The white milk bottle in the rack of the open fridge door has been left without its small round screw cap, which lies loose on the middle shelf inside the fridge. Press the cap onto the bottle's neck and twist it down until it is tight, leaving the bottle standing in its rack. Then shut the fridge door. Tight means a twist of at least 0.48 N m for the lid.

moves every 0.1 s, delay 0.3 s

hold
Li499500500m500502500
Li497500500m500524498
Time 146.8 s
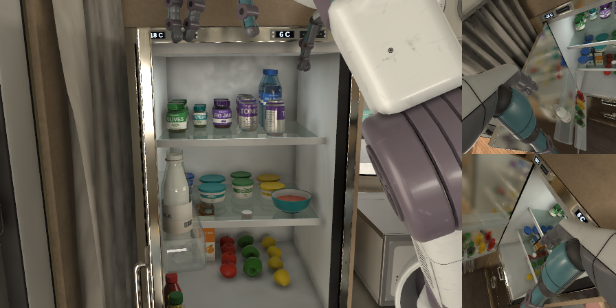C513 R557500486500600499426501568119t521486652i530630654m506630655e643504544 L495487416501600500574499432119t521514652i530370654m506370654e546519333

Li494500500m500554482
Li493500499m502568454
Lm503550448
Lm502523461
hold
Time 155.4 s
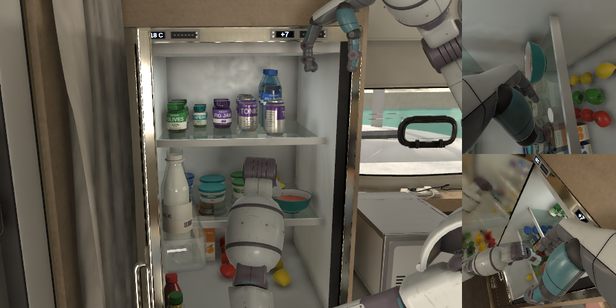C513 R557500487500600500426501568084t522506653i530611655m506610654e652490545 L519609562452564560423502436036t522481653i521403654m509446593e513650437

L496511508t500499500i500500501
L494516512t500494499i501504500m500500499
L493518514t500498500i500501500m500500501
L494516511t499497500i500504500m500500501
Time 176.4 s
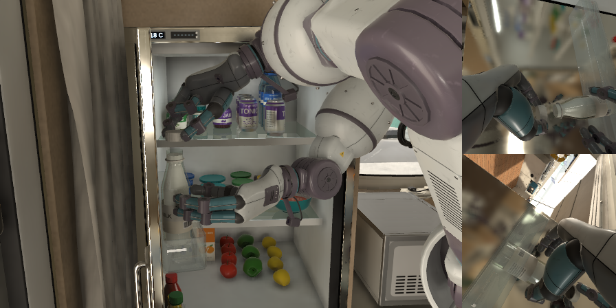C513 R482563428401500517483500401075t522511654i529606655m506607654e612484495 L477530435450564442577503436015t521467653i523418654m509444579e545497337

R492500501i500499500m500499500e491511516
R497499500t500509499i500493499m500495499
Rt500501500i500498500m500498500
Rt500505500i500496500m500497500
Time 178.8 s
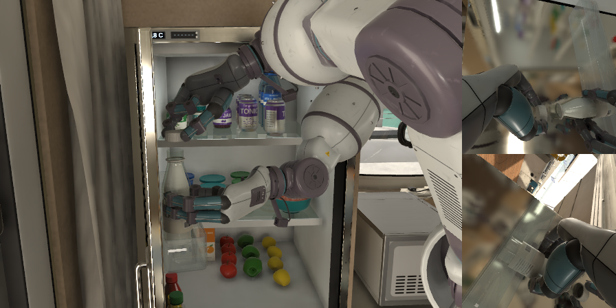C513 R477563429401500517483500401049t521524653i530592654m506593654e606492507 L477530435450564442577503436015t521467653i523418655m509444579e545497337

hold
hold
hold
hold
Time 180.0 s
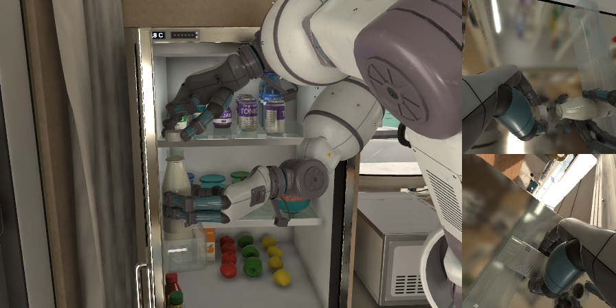C513 R477563429401500517483500401049t521524653i530592654m506593654e609486495 L477530435450564442577503436015t521467653i523418655m509444579e546497337

hold
hold
hold
L500502500
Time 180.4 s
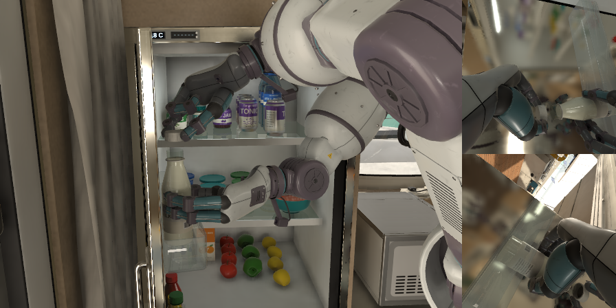C513 R477563429401500517483500401049t522524653i530592654m506593654e610486493 L477530435450564442577503436015t521467653i523418655m509444579e545497337

L499505501
L499508501
L500510501
L500509500
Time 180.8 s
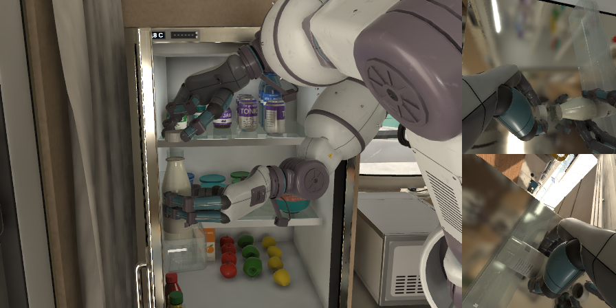C513 R477563429401500517483500401049t522524653i531592654m506593654e610486493 L477531435450564442577503436015t521467653i523418655m509444579e545497338

L500507500
L500506500
L500505500
L500504500
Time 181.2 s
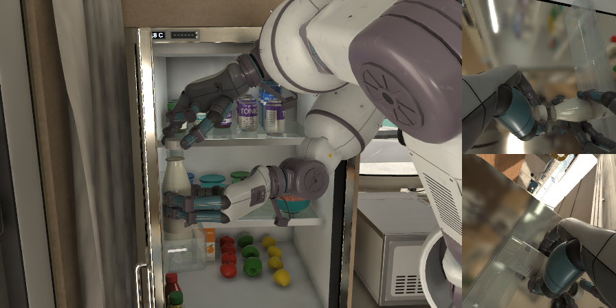C513 R477563429401500517483500401049t522524653i531592654m506593654e610486493 L477535436450564442577503436015t521467653i523418655m509444579e544498337

L500504500
hold
hold
L499501499t503485497i502516496
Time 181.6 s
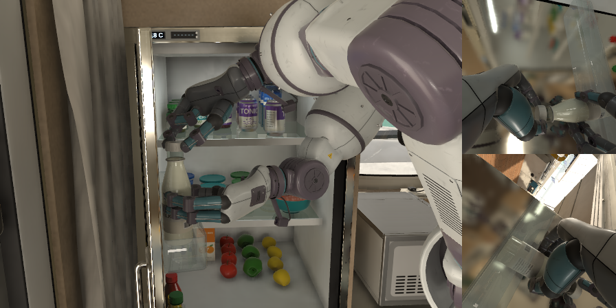C513 R477563429401500517483500401049t522524653i531592654m506593654e610486493 L477536436450564442577503436015t520467653i523418655m509444579e544498338

hold
hold
hold
L500500499i502514496
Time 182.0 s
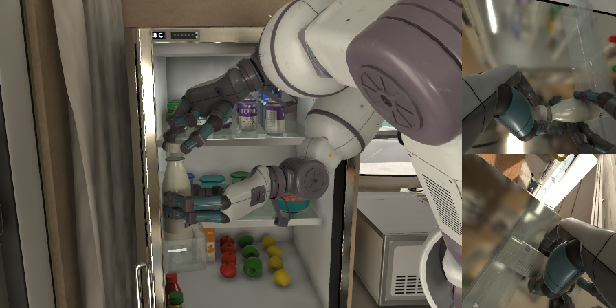C513 R477563429401500517483500401049t522524653i531592654m506593654e610486493 L477537436450564442577503436016t521467653i523418655m509444579e544498337

L500500498t502486497
Lt502487497i502513497
hold
L500501500
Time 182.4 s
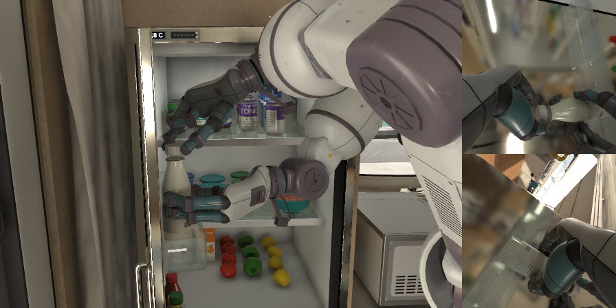C513 R477563429401500517483500401049t522524653i531592654m506593654e610486493 L477537435450564442577503436016t521467653i523418654m509444579e544499337

hold
Li502512497
Lt502488497
hold
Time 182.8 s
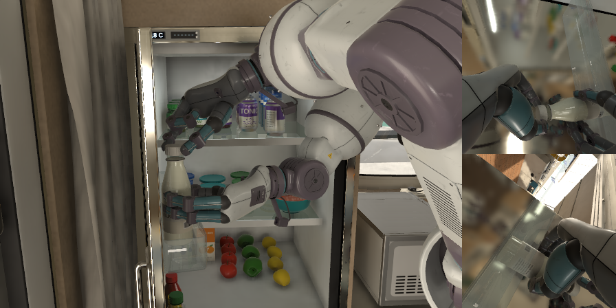C513 R477563429401500517483500401048t522524653i531592654m506593654e610486493 L477537435450564442577503436016t522467653i523418655m509444579e544499337

hold
hold
hold
Lt501487497i502514496
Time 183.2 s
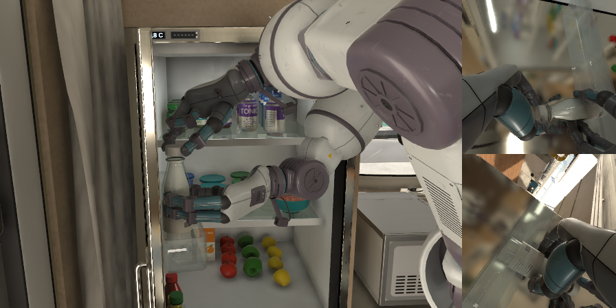C513 R477563429401500517483500401049t522524653i531592654m506593654e610486493 L477537435450564442577503436016t522467653i523418655m509444579e544499337

hold
hold
Lt501486497
Li502515496
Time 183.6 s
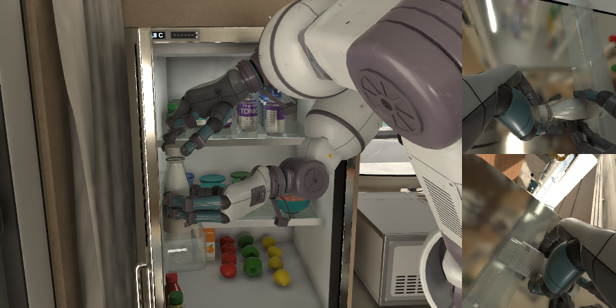C513 R477563429401500517483500401049t522524653i531592654m506593654e610486493 L477537435450564442577503436016t522467653i523418655m509444579e544499337

Lt501485496
L500501500
L499503500
L500504500500503500500
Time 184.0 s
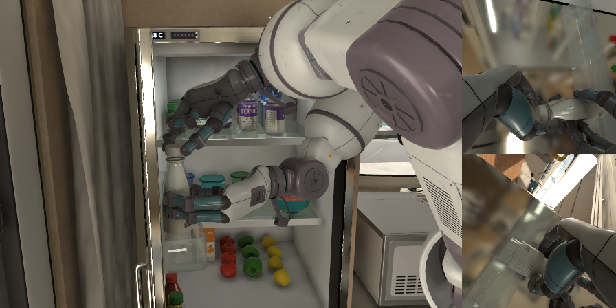C513 R477563429401500517483500401048t522524653i531592654m506593654e610486493 L477537435450564442577503436016t522467653i523418654m509444579e544499337

L501503499500510500500
L502502497500517500500i502516496
L502502495500520500500t502484497
L501502495500520500500
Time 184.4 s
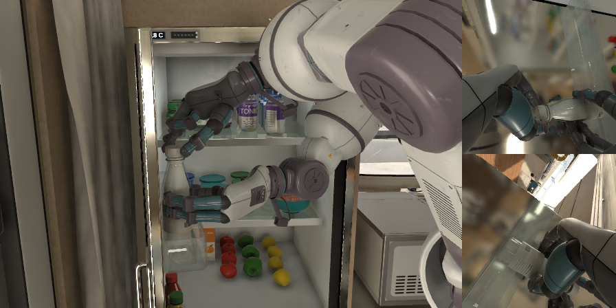C513 R477563429401500517483500401048t522524653i530592654m506593654e610486493 L477537436446564445573503432015t521467653i523418654m509444579e543502334

L501502496500520500500
L501502497500520499500t502487497i502513497
L500502497500520499500t502489497i502511497e482552475
L500502496500520499500t502490498
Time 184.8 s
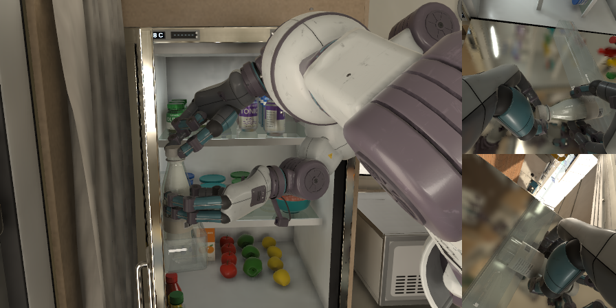C513 R477563429401500517483500401048t522524653i531592654m506593654e610486493 L477538435431564465548503412015t521467653i523418655m509444579e539517321

L500502496500521500500
L500502496500521500500t502488497i502513497
R500500500 L499503496500520499500t502485496i502515496
L499502496500520499500t502484496i502516496
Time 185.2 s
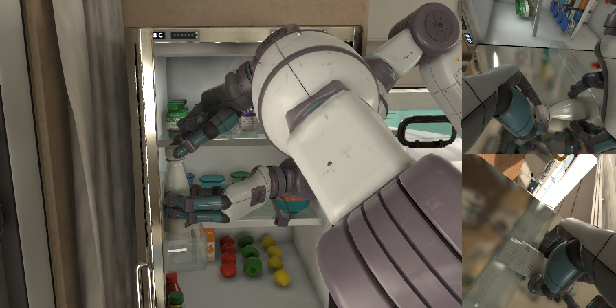C513 R477563429401500517483500401048t522524653i531592654m506593654e610486493 L478538434425564483524503403016t521468653i523418654m509444579e532538312

L499502496500520500500
L499502496499520500500t502484496i502517495
L499502496499520499500
L498502497500520499500t502485497i502517496
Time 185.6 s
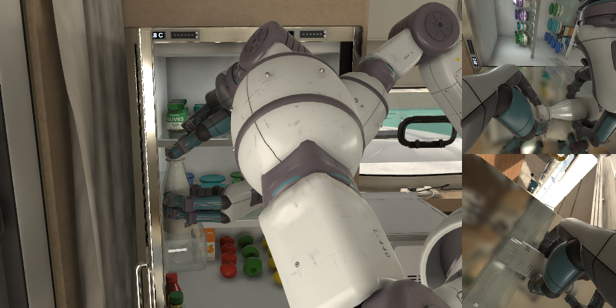C513 R477563429401500517483500401048t522524653i531592654m506593654e610486493 L478538434423564506495503400015t521467653i523418655m509444579e525559309

L498502497500520499500
L498502497499520500500t503483496i503517495
L497502497499520500500t503484496i503516495
L497503498500516499500t501491498i501509498
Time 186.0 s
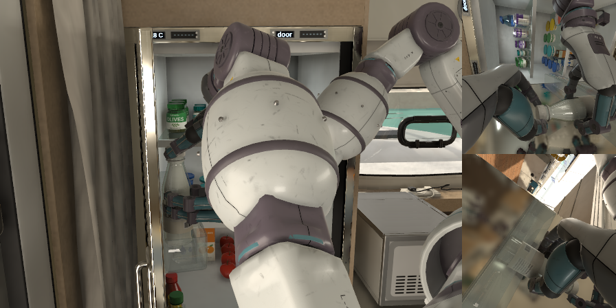C513 R477563429401500517483500401048t522524653i531592654m506593654e610486493 L478538433428564527467503406015t521467653i523418655m509444579e521572310

L498502499500509499500t500499500i500501500
L499502500t500501500i500499500
hold
Lt500501500i500499500
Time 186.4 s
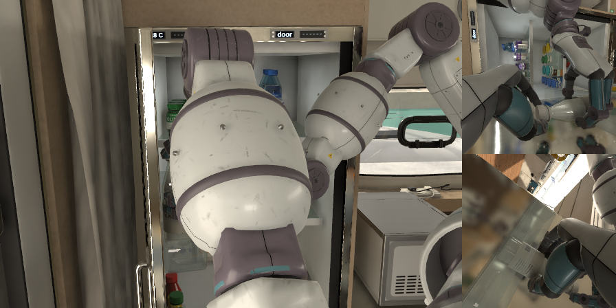C513 R477563429401500517483500401048t522524653i531592654m506593654e610486493 L478538433435564542448503415016t521467653i523417655m509444579e519576311

hold
Lt500504500i499496500
Lt501509500i499491500m500501506
Lt501510500m500500507
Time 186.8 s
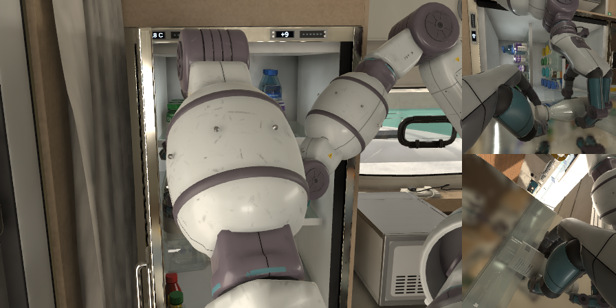C513 R477563429401500517483500401048t522524653i531592654m506593654e610486493 L478538433436564542447503415019t521469653i523415655m509444579e519576311

Lt501505500m500500507
Lt500501500m500500508
hold
L500500500500497500500m500501506
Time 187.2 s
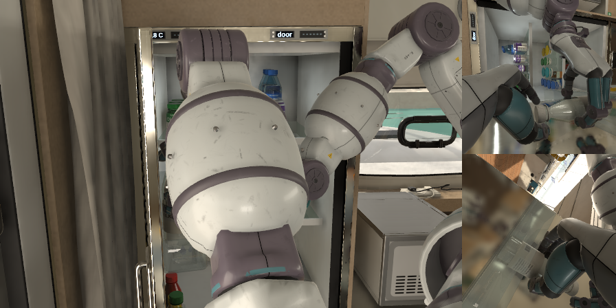C513 R477563429401500517483500401048t522524653i531592654m506593654e610486493 L478538433436564542447503415032t521478653i522407655m509445585e519576311

L500500501500492500500
L501500502500484500500
L502500503500475500500
L502500505500469500500
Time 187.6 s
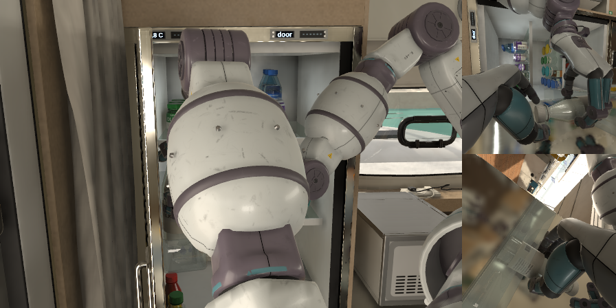C513 R477563429401500517483500401048t522524653i531592654m506593654e610486493 L477538433434564539452503412031t521477653i522406655m509446592e520576311

L503499506500467501500
L503499507500466501500e522433499
L502499507500465501500e525422506
L500500507500465501500
